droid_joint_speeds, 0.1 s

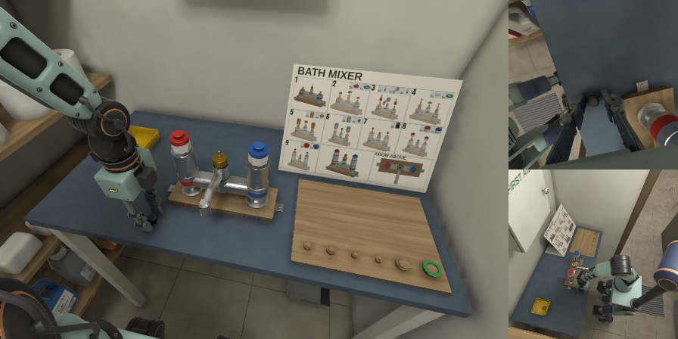R joints -49 25 -36 137 34 26 75, 338 87 27, -1 0 -100, 100 -1 -1, 38. Torso joints 319. Base. Camera 62 -217 528, 69 12 -71, 19 -98 2

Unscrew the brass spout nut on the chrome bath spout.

[-0.03, -0.02, -0.03, 0.00, -0.03, 0.02, 0.03, 0.67, 0.001, 0.000, 0.000, 0.00]
